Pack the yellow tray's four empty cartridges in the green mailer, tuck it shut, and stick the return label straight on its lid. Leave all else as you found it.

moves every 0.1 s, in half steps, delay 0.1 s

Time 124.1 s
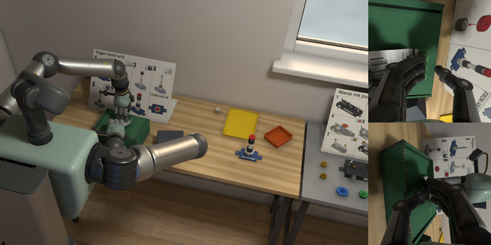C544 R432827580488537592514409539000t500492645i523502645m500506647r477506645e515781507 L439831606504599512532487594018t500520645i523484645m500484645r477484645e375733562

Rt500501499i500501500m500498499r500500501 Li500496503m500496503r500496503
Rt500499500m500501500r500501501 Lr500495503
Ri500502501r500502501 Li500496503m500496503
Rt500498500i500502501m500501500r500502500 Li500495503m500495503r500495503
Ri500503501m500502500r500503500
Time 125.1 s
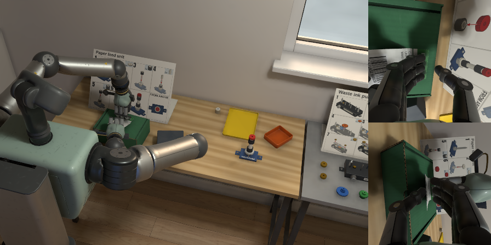C544 R431827580487537592514409539014t500482645i523512646m500514647r477514646e516781507 L439831606504599513532487594019t500520645i523483647m500483647r477483647e376733562

Lr500494502
Rt500498499 Li500494502
R498500498t500499499i500501500 Lm500494502
Rt500500499
R496500496t500502500 Lr500494502
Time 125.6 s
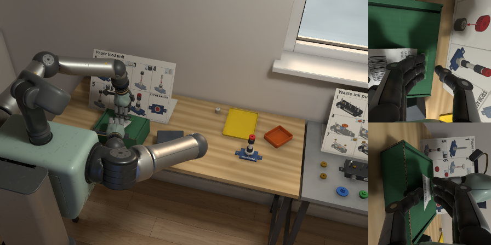C544 R431827580487537592513409539018t500479645i523514647m500515647r477515646e515781507 L439831606504599513532487594020t500520645i523482647m500482647r477482647e376733562

R497498494t500503500 Lr500494502
R497498494t500504500
R497498494t500504499
R495498491t500504499
Rt500505499
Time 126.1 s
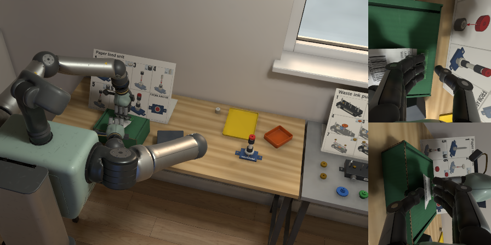C544 R431827579488537592513409538017t500480645i523515646m500515647r477515646e515782507 L439831606504599512532487594020t500520645i523482647m500482647r477482647e376733562

Lr500494502
R497498494t500505499
hold
Rt500504498
hold
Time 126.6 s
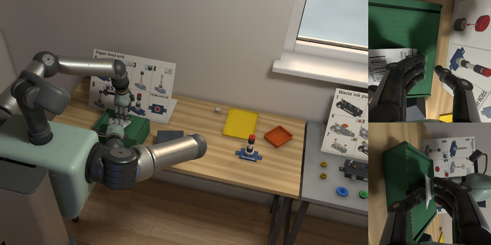C544 R431827579488537592513409538014t500483645i523515646m500515647r477515646e515782508 L439831606504599513532487594020t500520645i523482647m500482647r477482647e375733562

hold
R497498494
Rt500502499
R497498494
R497498494t500501499
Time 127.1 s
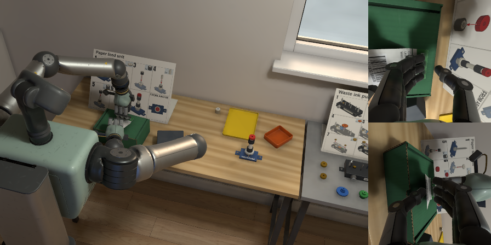C544 R431827578487537592513409539012t500485644i523515646m500515647r477515646e515783508 L439831606504599513532487594020t500520645i523482647m500482647r477482647e376733562

R498500496t500499500
R496500496t500498501 Lm500495502
R497500494
R497498492
R495498489 Lm500496502
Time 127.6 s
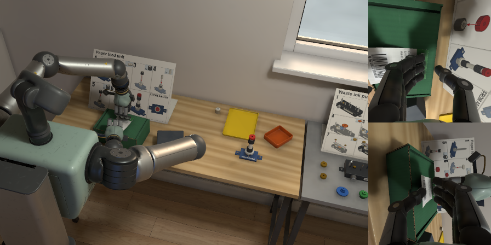C544 R430827576487537592513409539013t500484645i523515646m500515647r477515646e514784508 L439831606504599513532487594020t500520645i523482647m500482647r477482646e376733562

R495500491
R496500496
hold
hold
R511496487500492504500 L496520498
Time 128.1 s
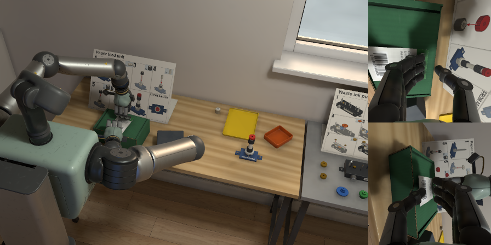C544 R430827575487537592513409539014t500483645i523515646m500515647r477515646e513785508 L439831606504599513532487594020t500520645i523482647m500482647r477482646e376733562

R527494471499486508500 L496518498
R543490456499478512500e590450409 L498514498
R550486447499472514500e599444371 L498510498
R560482444496470516500e594428351 L496502496i500496501
R568478449496470518500 L496494496r500495502
